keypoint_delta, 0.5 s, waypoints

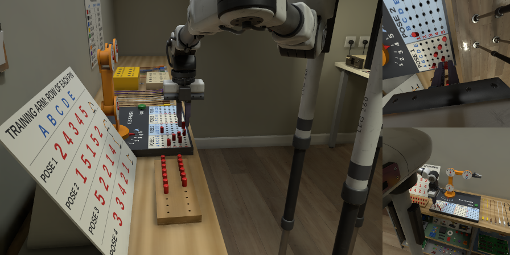R -19 339 885, 0 100 0, 99 0 11, 10. Camera 430, 0 37 93, 100 -1 0

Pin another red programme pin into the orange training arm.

R497509593510499501490499499
